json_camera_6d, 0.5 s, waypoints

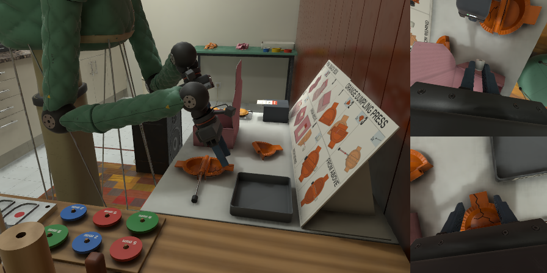R 61 64 935, 45 85 28, -15 38 -91, 58. L 4 -78 1038, 37 92 10, -90 33 28, 15. Camera 472, 0 -92 -39
{"right": {"position": [0.061, 0.064, 0.935], "rotation": [0.880, -0.366, -0.302, -0.155, 0.381, -0.912], "gripper": 0.058}, "left": {"position": [0.004, -0.078, 1.038], "rotation": [-0.226, 0.194, -0.955, -0.902, 0.327, 0.280], "gripper": 0.015}}

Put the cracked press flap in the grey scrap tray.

{"right": {"position": [0.076, 0.090, 0.944], "rotation": [0.878, -0.373, -0.299, -0.147, 0.385, -0.911], "gripper": 0.058}, "left": {"position": [0.004, -0.078, 1.038], "rotation": [-0.226, 0.194, -0.954, -0.902, 0.327, 0.280], "gripper": 0.014}}
